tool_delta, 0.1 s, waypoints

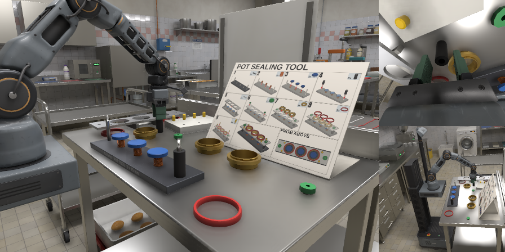R -121 204 992, -1 100 -1, 33 0 -94, 45. Base. Camera 273, 0 24 97, 100 1 0

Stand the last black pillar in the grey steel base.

R501499518501501500500 B500500500
